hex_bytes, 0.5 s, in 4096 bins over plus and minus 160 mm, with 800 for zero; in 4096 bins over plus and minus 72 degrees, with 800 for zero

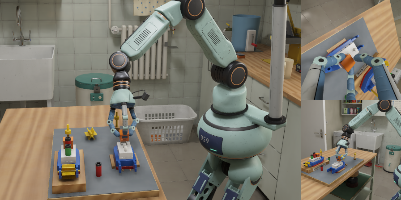R -75 542 1274, 10 85 -52, -78 -26 -57, 29, tips 0 -25 146, 16 9 145, -21 12 146. Base. Camera 676, 1 31 95, 100 -3 0

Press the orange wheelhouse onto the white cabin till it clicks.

7E87F38127AA8617F0E72800800800800800800800800800800800800
